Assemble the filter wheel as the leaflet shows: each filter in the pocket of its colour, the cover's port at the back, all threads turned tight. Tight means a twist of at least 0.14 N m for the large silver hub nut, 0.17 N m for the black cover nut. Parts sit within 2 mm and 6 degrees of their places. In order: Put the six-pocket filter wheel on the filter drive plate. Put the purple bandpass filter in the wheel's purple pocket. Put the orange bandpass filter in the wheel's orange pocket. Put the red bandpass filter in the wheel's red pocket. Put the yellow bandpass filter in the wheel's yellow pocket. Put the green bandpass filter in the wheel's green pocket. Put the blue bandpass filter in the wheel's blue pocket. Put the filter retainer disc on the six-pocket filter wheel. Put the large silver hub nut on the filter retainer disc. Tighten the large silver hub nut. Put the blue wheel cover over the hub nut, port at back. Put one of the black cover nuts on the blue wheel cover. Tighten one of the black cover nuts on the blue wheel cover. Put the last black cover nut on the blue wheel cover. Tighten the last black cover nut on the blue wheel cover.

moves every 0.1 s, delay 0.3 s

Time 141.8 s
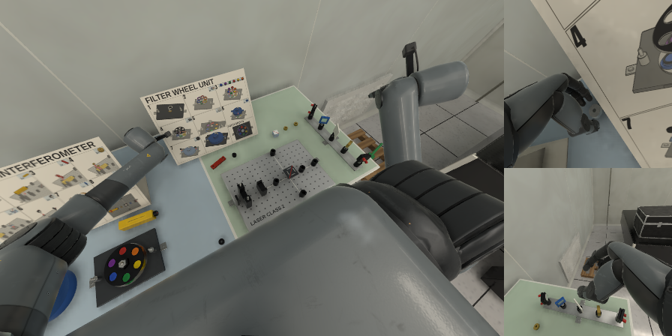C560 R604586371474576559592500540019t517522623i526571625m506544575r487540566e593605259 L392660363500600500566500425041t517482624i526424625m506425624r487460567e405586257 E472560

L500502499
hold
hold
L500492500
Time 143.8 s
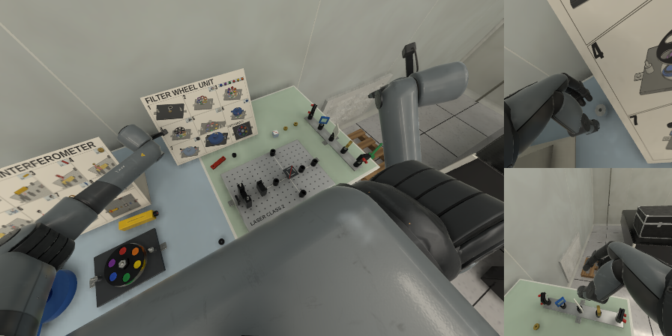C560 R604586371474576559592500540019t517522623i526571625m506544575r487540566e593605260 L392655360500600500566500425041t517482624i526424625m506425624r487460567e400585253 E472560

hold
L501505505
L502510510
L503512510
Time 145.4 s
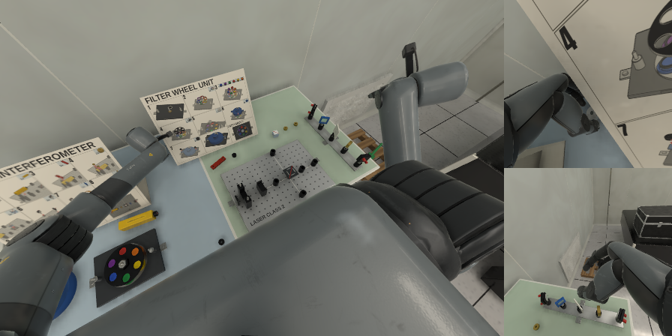C560 R604586371474576559592500540019t517522623i526571625m506544575r487540566e592605259 L392657363499600500566500425041t517482624i526424625m506425624r487460567e405586257 E472560

hold
hold
L500510500
L499520500
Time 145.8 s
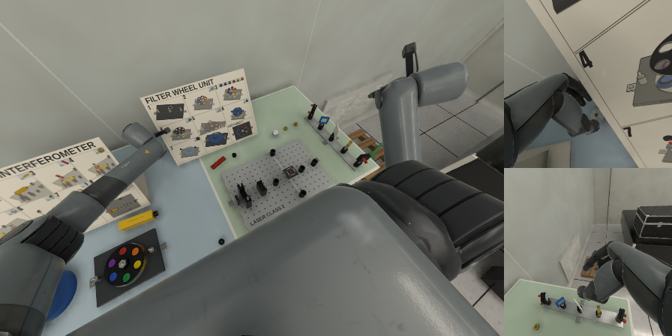C560 R604586371474576559592500540019t517522623i526571625m506544575r487540566e592605259 L392655363499600500566500425041t517482624i526424625m506425624r487460567e403584257 E472560

L499521500
L500515500
L500509500
hold
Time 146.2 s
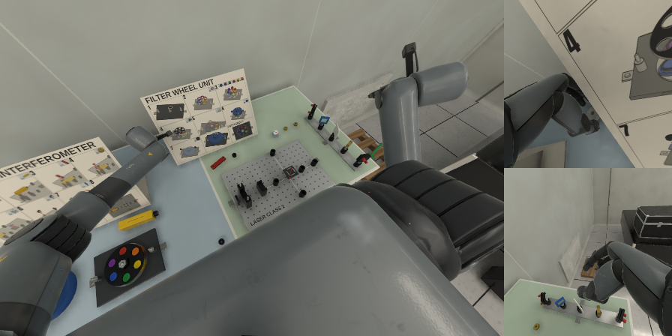C560 R604586371474576559592500540019t517522623i526571625m506544575r487540566e592605259 L392661364500600500566500425041t517482624i526424625m506425624r487460567e406586258 E472560

hold
hold
hold
hold
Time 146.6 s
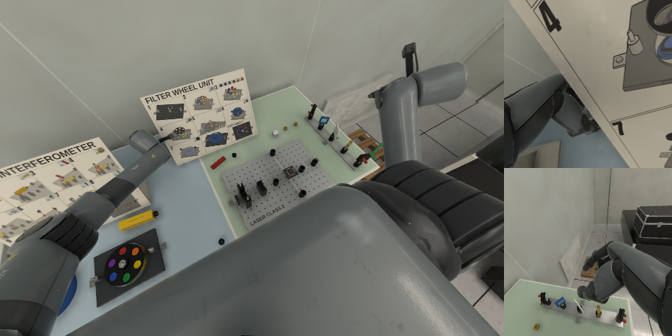C560 R604586371474576559592500540019t517522623i526571625m506544575r487540566e592605259 L392663364500600500566500425041t517482624i526424625m506425624r487460567e407587259 E472560

Lt500494500i500505500m500504500
L500501499
Li500505500m500505500
Lt500495500i500505500m500504500
Lt500495500i500505500m500504500
Lt500495500i500505500m500504500
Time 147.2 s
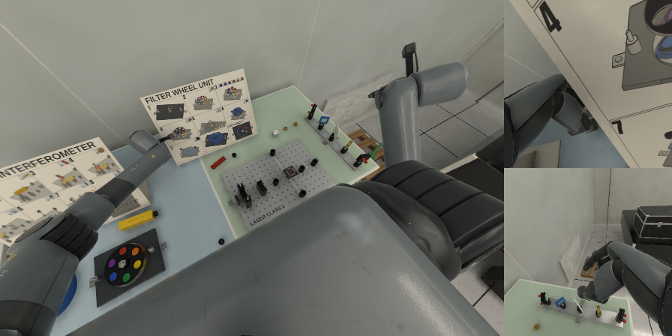C560 R604586371474576559592500540019t517522623i526571625m506544575r487540566e592605260 L392663363500600500566500425033t517478624i526429625m506429624r487460567e407587258 E472560

Lt500494500i500505500m500504500
Lt500494500i500505500m500504500
Lt500499499i500500499m500505500
Lt501494498i500502499m500501499r500500499
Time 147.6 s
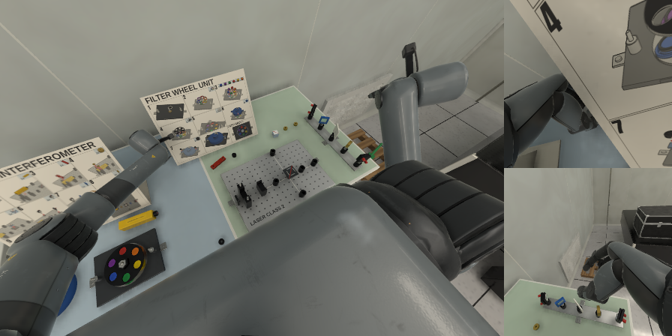C560 R604586371474576559592500540019t517522623i526571625m506544575r487540566e592605260 L392663363500600500566500425025t516476624i525434625m506433624r487460567e407587259 E472560

Lt501488497i500505499m500503499r500500497
Lt502481495i499508498m500505497
L500500500m500506498r500500497
L500499500i499509498r500500497
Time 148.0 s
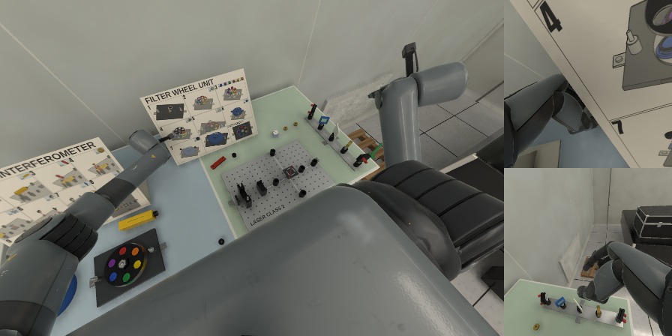C560 R604586371474576559592500540019t517522623i526571625m506544575r487540566e592605259 L392663363500600500566500425023t517475624i525435624m506435624r487460566e407587258 E472560

L500491499t502484496m500507497r500500497
L501479498r500500497
L505475488500505500500i499509497r500500497
L513479472500512500500e468494466
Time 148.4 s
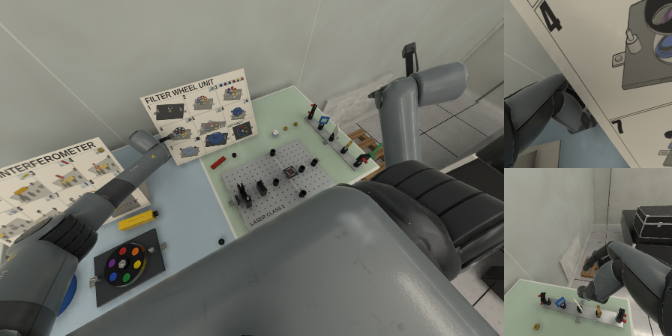C560 R604586371474576559592500540019t517522623i526571625m506544575r487540566e592605259 L392662363500600500566500425022t516473623i525435625m506434624r487460562e406587257 E472560

L518486459500516500500r500499497e466494456
L521492454500518499500e471493454
L522495454499519499500e476492456
L522497455499519500500m500506498r500499499e480490459
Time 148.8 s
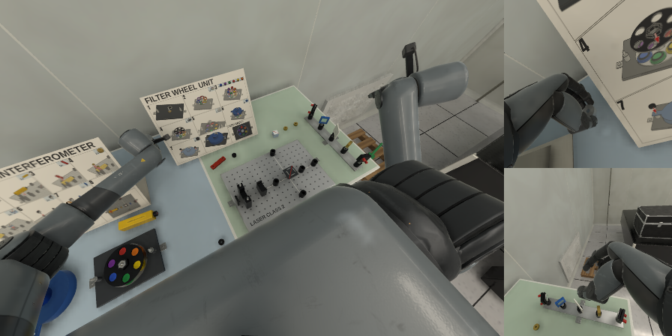C560 R604586371474576559592500540019t517522623i526571625m506544575r487540566e592605259 L397653352499600500555501416021t516473623i525436625m506435624r487460559e394584244 E472560

L522497455499519500500e482487460
L522496454499519499500e485484462
L521497454499519499500e487481464
L519497453499519500500e489479465
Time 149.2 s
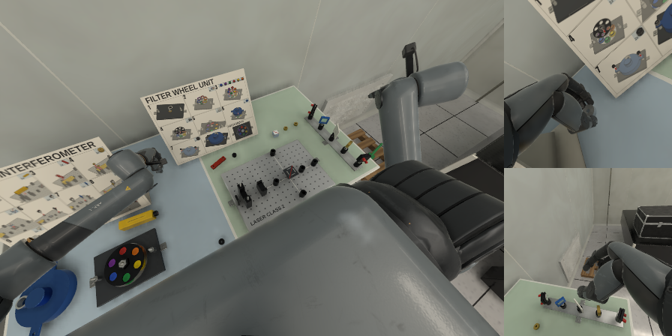C560 R604586371474576559592500540019t517522623i526571625m506544575r487540566e592605259 L407650333499600500529501404021t516473623i525436625m506435624r487458557e385580226 E472560

L514497454500519500500e490474466
L508497454500519499500e491469467
L501497453499519499500
L494496453499519499500
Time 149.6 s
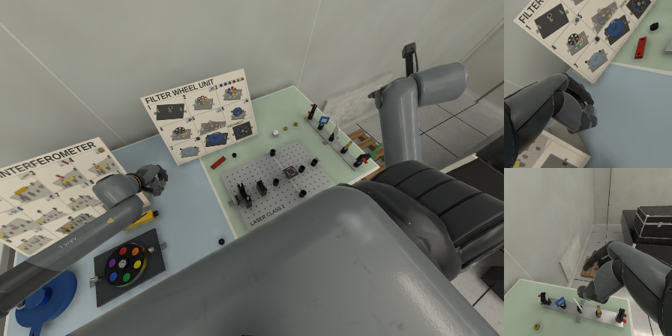C560 R604586371474576559592500540019t517522623i526571625m506544575r487540566e592605259 L415649313499600501501501400021t516473623i525436625m506435624r487458557e380571210 E472560

L488496453499519499500
L484497452499519500500
L484497458499517500500
L486497467499513500500
